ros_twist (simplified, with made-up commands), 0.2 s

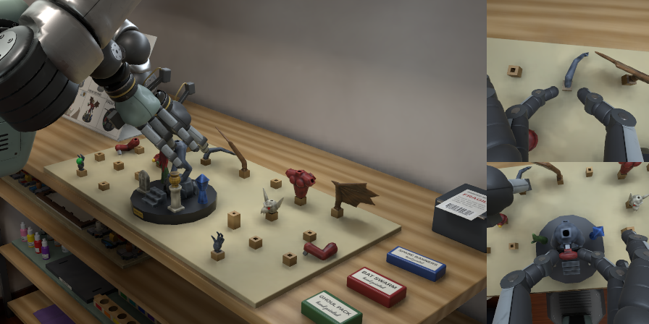R 440 -5 159, 54 -1 -84, -2 -100 0, 23, tips 0 -21 144, 23 78 145, 0 20 146, -23 77 146. L 627 125 68, 65 0 -76, 0 -100 1, 25, tips 0 22 145, 23 -101 131, 0 -20 147, -23 -103 129. Base. Camera -264 -1044 638, 61 69 -39, 75 -66 0

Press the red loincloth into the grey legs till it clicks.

right_twist: {linear: {x: 0.006, y: 0.000, z: -0.006}, angular: {x: 0.00, y: 0.00, z: 0.00}}
right_gripper: {position: 0.009}
right_thumb: {thumb_x: 0.000, thumb_y: 0.000, thumb_z: 0.000}
right_index: {index_x: 0.000, index_y: 0.000, index_z: 0.000}
right_middle: {middle_x: 0.000, middle_y: 0.000, middle_z: 0.000}
right_ring: {ring_x: 0.000, ring_y: 0.000, ring_z: 0.000}
left_twist: {linear: {x: 0.000, y: 0.000, z: 0.000}, angular: {x: 0.00, y: 0.00, z: 0.00}}
left_gripper: {position: 0.026}
left_thumb: {thumb_x: 0.000, thumb_y: 0.000, thumb_z: 0.000}
left_index: {index_x: 0.000, index_y: 0.000, index_z: 0.000}
left_middle: {middle_x: 0.000, middle_y: 0.000, middle_z: 0.000}
left_ring: {ring_x: 0.000, ring_y: 0.000, ring_z: 0.000}
cmd_vel: {linear: {x: 0.000, y: 0.000}, angular: {z: 0.00}}
